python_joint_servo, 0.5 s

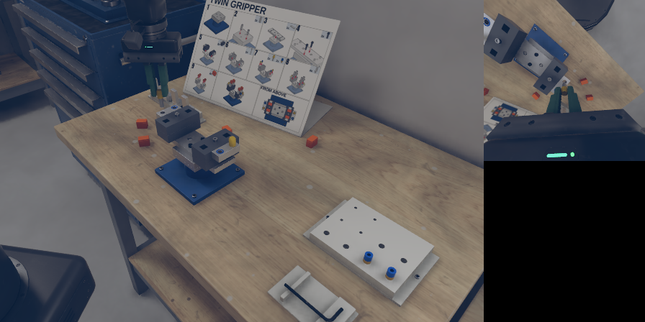R joints 8 37 86 0 57 165, 538 -136 987, 0 0 -100, -12 99 0, 13. Torso joints 494. Base. Camera -166 -437 1386, 77 13 -63, 16 -99 -1
arm.servo_j([0.146, 0.639, 1.508, -0.001, 0.994, 2.873])
arm.gripper.move(0.013)
torso.move(0.494)
base.move(0.000, 0.000, 0.000)

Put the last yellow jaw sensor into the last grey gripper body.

arm.servo_j([0.146, 0.651, 1.516, 0.003, 0.971, 2.871])
arm.gripper.move(0.000)
